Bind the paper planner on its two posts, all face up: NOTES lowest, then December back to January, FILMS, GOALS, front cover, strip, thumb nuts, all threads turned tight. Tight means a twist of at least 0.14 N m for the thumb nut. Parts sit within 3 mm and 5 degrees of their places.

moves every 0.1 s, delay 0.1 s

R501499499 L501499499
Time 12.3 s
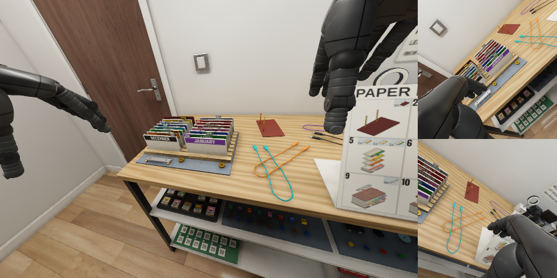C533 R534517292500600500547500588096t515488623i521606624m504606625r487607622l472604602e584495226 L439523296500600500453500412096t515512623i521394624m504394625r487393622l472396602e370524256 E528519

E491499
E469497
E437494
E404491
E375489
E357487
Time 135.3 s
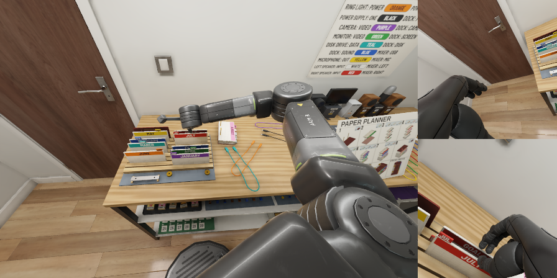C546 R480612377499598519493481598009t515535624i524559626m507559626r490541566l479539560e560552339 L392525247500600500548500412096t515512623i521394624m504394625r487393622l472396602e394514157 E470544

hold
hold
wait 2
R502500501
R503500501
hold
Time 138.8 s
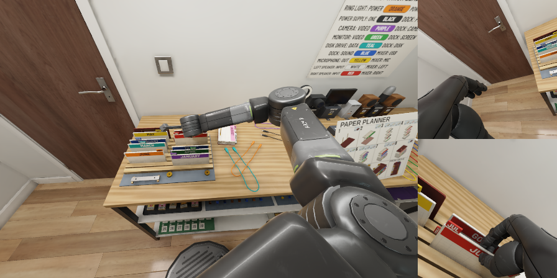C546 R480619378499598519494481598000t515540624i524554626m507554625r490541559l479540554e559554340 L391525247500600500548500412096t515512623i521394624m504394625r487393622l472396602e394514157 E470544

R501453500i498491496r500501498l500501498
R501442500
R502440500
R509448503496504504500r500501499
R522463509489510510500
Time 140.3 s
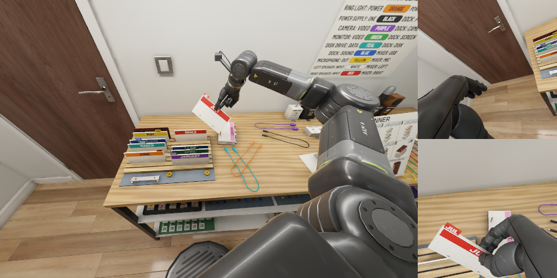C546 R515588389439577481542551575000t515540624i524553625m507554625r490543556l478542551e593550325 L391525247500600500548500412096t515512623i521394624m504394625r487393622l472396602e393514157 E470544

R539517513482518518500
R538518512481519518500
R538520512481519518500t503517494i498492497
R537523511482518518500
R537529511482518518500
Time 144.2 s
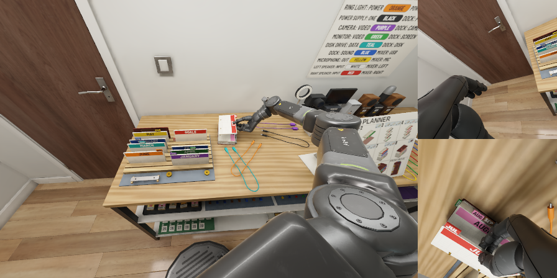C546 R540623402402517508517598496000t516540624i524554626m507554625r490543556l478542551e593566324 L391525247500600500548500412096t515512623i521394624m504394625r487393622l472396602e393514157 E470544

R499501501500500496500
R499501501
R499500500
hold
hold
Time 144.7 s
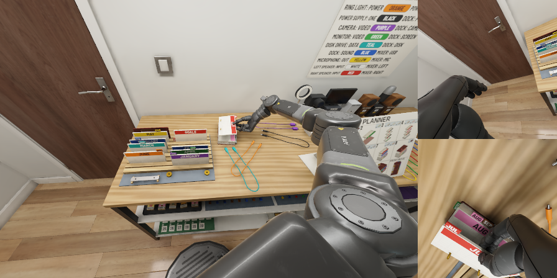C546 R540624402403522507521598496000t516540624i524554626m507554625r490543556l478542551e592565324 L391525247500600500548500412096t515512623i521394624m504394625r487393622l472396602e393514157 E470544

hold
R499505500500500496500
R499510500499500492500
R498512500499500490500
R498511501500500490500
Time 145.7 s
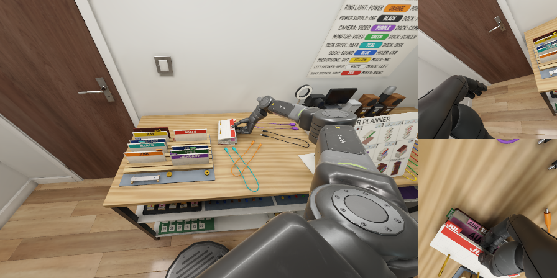C546 R540630402407536508535593495000t516540624i524554626m507554625r490543556l478542551e591565326 L391525247500600500548500412096t515512623i521394624m504394625r487393622l472396602e393514157 E470544

hold
Rt501508497i499496498m499496498
Rt501500500i500499500m500499500
Rt500499500i500501500m500501500
Rt500499500i500502500m500502500
Rt500499500i500502500m500503500
Rt500498500i500503500m500503500
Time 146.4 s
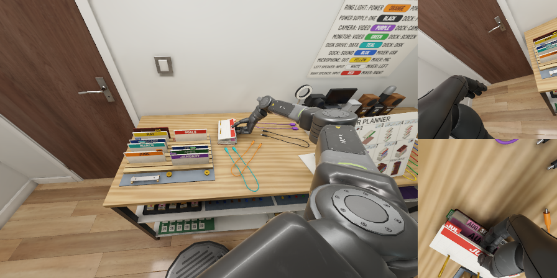C546 R540630402407536508535593495004t516538624i525556626m507556625r490543556l478542551e591565326 L391525247500600500548500412096t515512623i521394624m504394625r487393622l472396602e393514157 E470544

R499499500
hold
hold
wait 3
R503499500m500501500
R511498499m500501499
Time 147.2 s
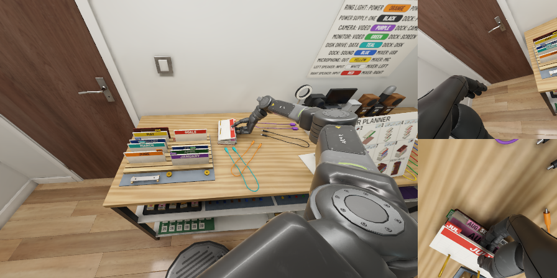C546 R540630402407536508535593495008t516536624i525558626m507559625r490543556l478542551e591565326 L391525247500600500548500412096t515512623i521394624m504394625r487393622l472396602e393514157 E470544

R517495498500499500500
R518491497501498499500
R506482494503495497500i500501500r500500501l500500501
R486469489506492494500t500499500i499501500m500500501r500499502
R467459485509489491500r500498506l501498505
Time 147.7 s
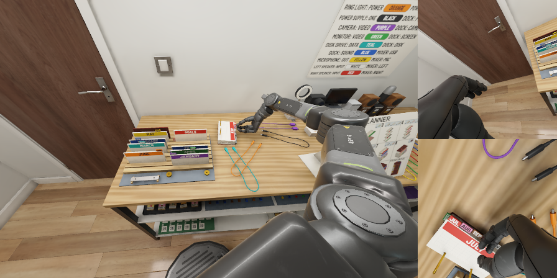C546 R544623399408539503539592501009t516536624i524559626m507559625r490542557l478542552e595561323 L391525247500600500548500412096t515512623i521394624m504394625r487393622l472396602e393514157 E470544

R457454482512486489500t499499500r500499504l500499503e507477497
R452459479513484488500l501497504
R447467477514482487500r500500502l501498503
R442477476515480485500
R440486476515480485500m499500500r500500502
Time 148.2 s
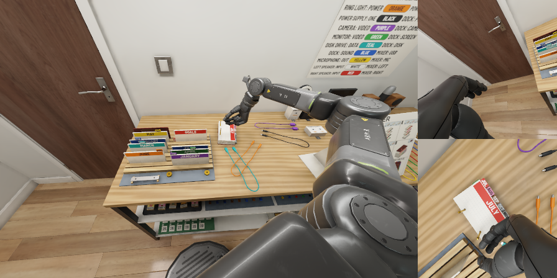C546 R520606389421560490554577535010t515535624i524559626m507559625r490541563l479538558e595552324 L391525247500600500548500412096t515512623i521394624m504394625r487393622l472396602e393514157 E470544

R438492474516480484500r500500502l500500501
R439496473516480485500e464490521
R439496472516479485500r499500502l500501501e456488522
R439496472516479484500e450487521
R439495472516480484500l500501501
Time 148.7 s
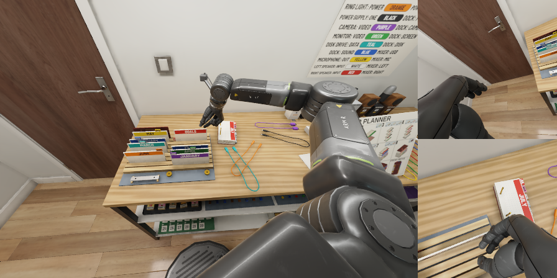C546 R490604375446583486552546572010t515535624i524559626m506559625r490541565l479539559e576547335 L391525247500600500548500412096t515512623i521394624m504394625r487393622l472396602e394514157 E470544

R438496472516480485500r500499501
R438497472516480485500
R440497472516480485500
R441497472516480485500
R440497471516479485500e428486493
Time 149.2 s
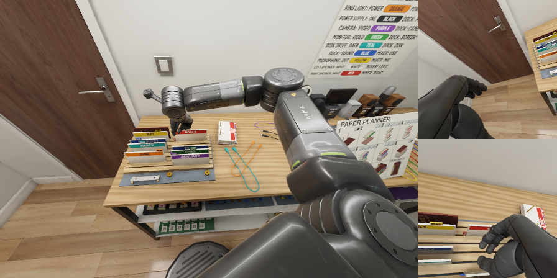C546 R459603362475597497529511595010t515535624i524559626m506559625r490540566l479539560e542542340 L391525247500600500548500412096t515512623i521394624m504394625r487393622l472396602e394514157 E470544

R444500473515481486500
R449505475514483487500
R458511479512486489500
R468519483509488492500
R477520488507492494500
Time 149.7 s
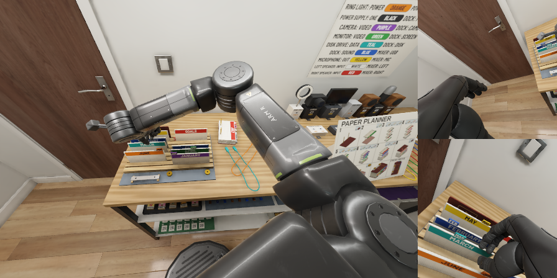C546 R436606351495599515501485599010t515535624i524559626m506559625r490540566l479539560e513540333 L392524247500600500548500412096t515512623i521394624m504394625r487393622l472396602e395513157 E470544

R484517492505494496500
R491511496
R497505499501498500500
hold
R501500500500500500500
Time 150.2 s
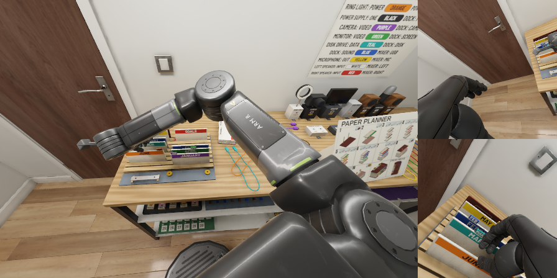C546 R431612349498598519494481598010t515535624i524559626m506559625r490540566l479539560e507543330 L392524247500600500548500412096t515512623i521394624m504394625r487393622l472396602e395513157 E470544

hold
hold
R501499500
hold
R503499500
hold
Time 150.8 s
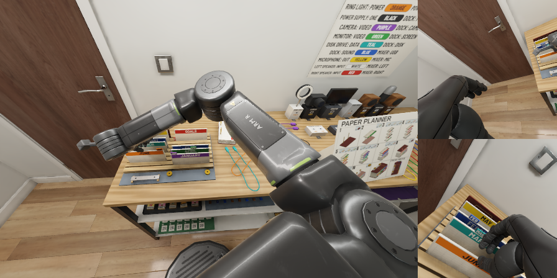C546 R431612349499598519494481598010t515535624i524559626m506559625r490540566l479539560e507543330 L392524247500600500548500412096t515512623i521394624m504394625r487393622l472396602e395513157 E470544

hold
hold
R501505500
R501512500500499500500
R501515500
R501512500
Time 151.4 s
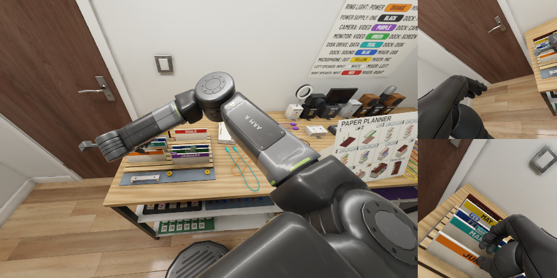C546 R431615349499598519494481598010t515535624i524559626m506559625r490540566l479539560e506545330 L392524247500600500548500412096t515512623i521394624m504394625r487393622l472396602e395513157 E470544

R501509500
R501508500
hold
hold
hold
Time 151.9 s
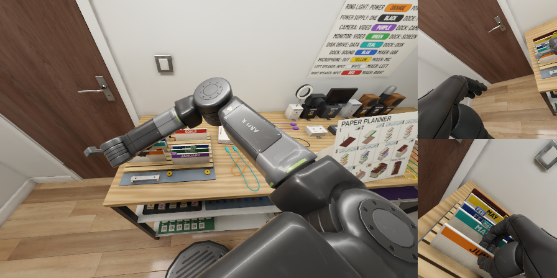C546 R431619349499598519493481598010t515535624i524559626m506559625r490540566l479539560e506547330 L392524247500600500548500412096t515512623i521394624m504394625r487393622l472396602e395513157 E470544

Rt500503500i500496499m500497500
Rt500505500i500493499m500495500
hold
Rt500505500i500495500m500495500
Rt500501500i500499500m500499500
Rt501508497i499497498m500497498r500500499l500500499
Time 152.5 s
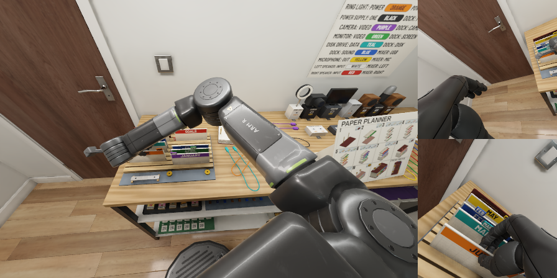C546 R431619349499598519494481598002t515538625i524554626m506554626r490540566l479539560e506547330 L392524247500600500548500412096t515512623i521394624m504394625r487393622l472396602e395513157 E470544

Rt501514494i498494497m500495496r500500497l501500497
Rt502518493i498492497m500493496
Ri498492497r500500497
Rr500500497l501500497
hold
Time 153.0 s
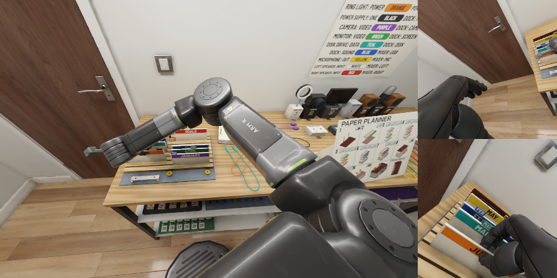C546 R431619349499598519494481598000t515540624i524554625m507554625r490540563l479539557e506547330 L392524247500600500548500412096t515512623i521394624m504394625r487393622l472396602e395513157 E470544

Rr500500497
R501498501r500501497l500500498
R501489501
R501477500
R501461500r500501498l500501498
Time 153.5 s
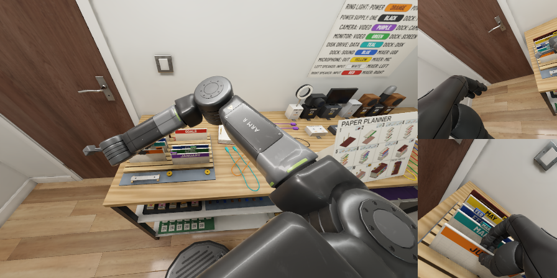C546 R431615349498598519494481598000t515540624i524554625m507554625r490541559l479539553e507544330 L392524247500600500548500412096t515512623i521394624m504394625r487393622l472396602e395513157 E470544

R502450500
R501443500
R505442502499501501500i498492497r500501499l500501499
R521453510494506505500
R540468519488511510500
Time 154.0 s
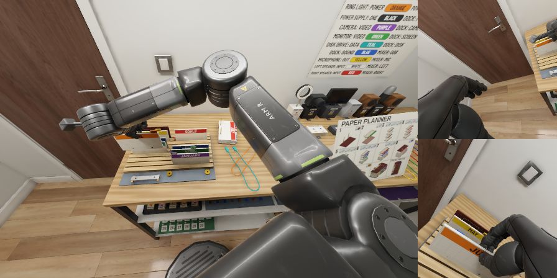C546 R434589350496599517497483599000t515540624i523554625m507554625r490542557l478541551e514530331 L392524247500600500548500412096t515512623i521394624m504394625r487393622l472396602e395513157 E470544

R555482527484515515500r499501499l500501500
R562490530482517517500
R564496530481519518500
R562497529481518518500
R562500529481518517500
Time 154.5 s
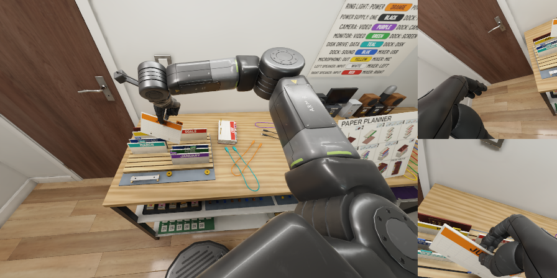C546 R463584362468594492526517595000t515540624i523554625m507554625r489543556l478542551e551534338 L392524246500600500548500412096t515512623i521394624m504394625r487393622l472396602e394513157 E470544

R562504528482518517500
R562508528482518517500
R563511528482518517500
R562514528482518517500e556518478
R562516528481518518500
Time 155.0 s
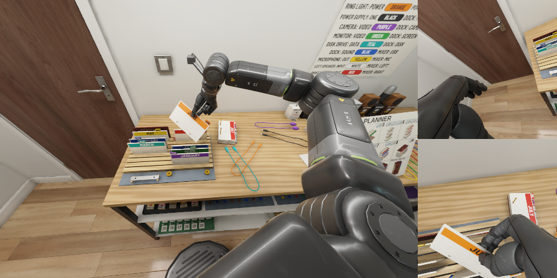C546 R493588375437575481542555572000t515540624i523554625m507554625r489543556l478542551e583545331 L391525247500600500548500412096t515512623i521394624m504394625r487393622l472396602e394514157 E470544

R562517527481518518500
R561519527482518517500
R560518527483518517500
R560519526483518517500
R557524524483517516500
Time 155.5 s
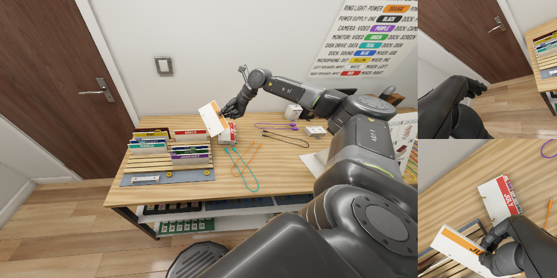C546 R520596388413548485539583540000t515540624i523554625m507554625r489543556l478542551e598552322 L391525247500600500548500412096t515512623i521394624m504394625r487393622l472396602e393514157 E470544

R551528522484515515500
R545534520486514513500
R538536517488512511500
R533537515490511510500
R529535512491510509500
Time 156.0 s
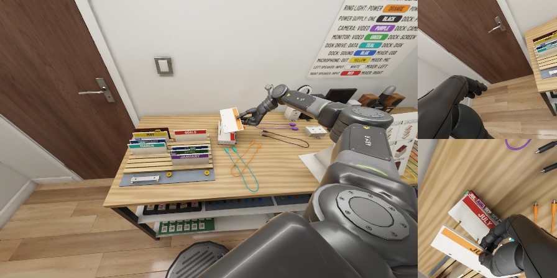C546 R546613399402521501521597508000t515540624i523554625m507554625r489543556l478542551e599560320 L391525247500600500548500412096t515512623i521394624m504394625r487393622l472396602e393514157 E470544

R522528509493507506500
R515519506495505504500
R506509504
R502503501
R498499500500500500500
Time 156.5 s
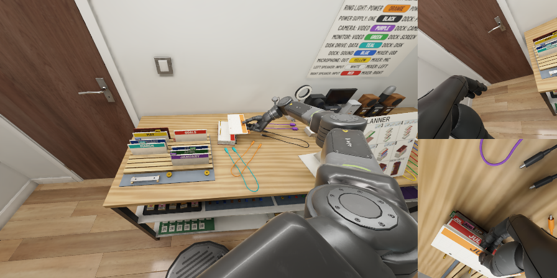C546 R553622402401514507514599499000t515540624i523554625m507554625r489543556l478542551e595566322 L391525247500600500548500412096t515512623i521394624m504394625r487393622l472396602e393514157 E470544

hold
R499499500
R494497501
R486495502500501499500e501493501
R477493502499501498500
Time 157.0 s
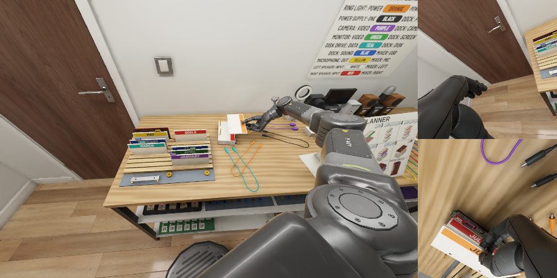C546 R550621402401514507514599499000t515540624i523554625m507554625r489543556l478542551e595565323 L391525247500600500548500412096t515512623i521394624m504394625r487393622l472396602e393514157 E470544

R473494502498502498500
R475496501
R483501500
R491503499
R495504499
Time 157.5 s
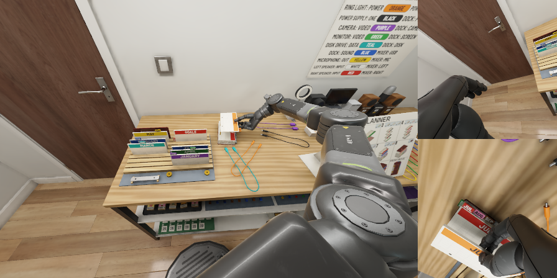C546 R541620403402516509516599497000t515540624i523554625m507554625r489543556l478542551e594563324 L391525247500600500548500412096t515512623i521394624m504394625r487393622l472396602e393514157 E470544

R496503499
R497503500
R498503500
R498503499500500499500
R498503499
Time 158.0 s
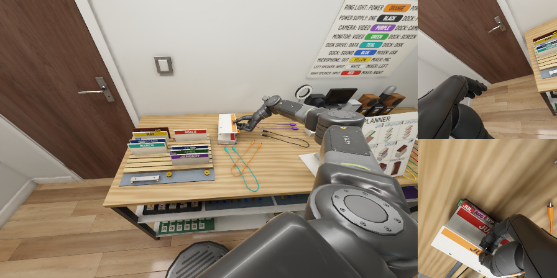C546 R540622402402516509516599497000t515540624i523554625m507554625r489543556l478542551e593564324 L391525247500600500548500412096t515512623i521394624m504394625r487393622l472396602e393514157 E470544

R498502500500500498500
R499501500500500496500
R499501500500500495500
R500501500500500495500
R499502501500500496500
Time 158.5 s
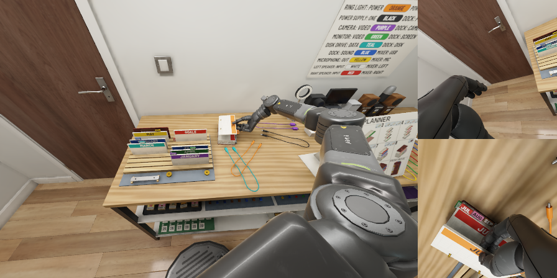C546 R540624402403523509522597497000t515540624i523554625m507554625r489543556l478542551e593563324 L391525247500600500548500412096t515512623i521394624m504394625r487393622l472396602e393514157 E470544

R499502500500500497500
R499501500
hold
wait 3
R498499500
R497499500
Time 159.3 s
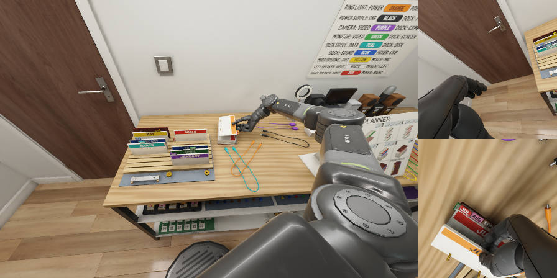C546 R540624402404525509525597497000t515540624i523554625m507554625r489543556l478542551e593563324 L391525247500600500548500412096t515512623i521394624m504394625r487393622l472396602e393514157 E470544

hold
hold
R498504500499500497500
R497509500499500493500
R497511501500500492500
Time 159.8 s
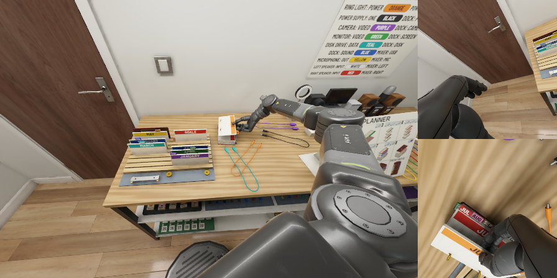C546 R539626402404528509528596496000t515540624i523554625m507554625r489543556l478542551e592563325 L391525247500600500548500412096t515512623i521394624m504394625r487393622l472396602e393514157 E470544

R497509501501500493500
hold
R498501500500500498500
hold
hold
